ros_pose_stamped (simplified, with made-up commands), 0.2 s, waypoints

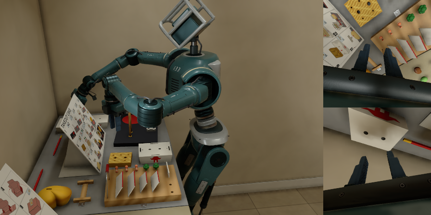R 698 -334 131, 60 1 -80, -41 86 -30, 40. L 417 171 238, -1 -1 -100, -62 78 0, 30. Base. Camera 350 1414 836, -10 -92 -38, -99 12 -2
right_pose: {position: {x: 0.6981, y: -0.3340, z: 0.1307}, orientation: {x: -0.250, y: 0.915, z: -0.081, w: 0.306}}
right_gripper: {position: 0.0403}
left_pose: {position: {x: 0.4170, y: 0.1711, z: 0.2384}, orientation: {x: 0.329, y: -0.944, z: 0.002, w: 0.005}}
left_gripper: {position: 0.0299}
base: {forward: 0.0000, left: 0.0000, turn_left: 0.000}

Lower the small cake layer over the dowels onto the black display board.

right_pose: {position: {x: 0.7180, y: -0.3340, z: 0.1102}, orientation: {x: -0.114, y: 0.930, z: -0.040, w: 0.348}}
left_pose: {position: {x: 0.4204, y: 0.1851, z: 0.2244}, orientation: {x: 0.329, y: -0.944, z: 0.000, w: 0.004}}
base: {forward: -0.0001, left: 0.0001, turn_left: 0.000}
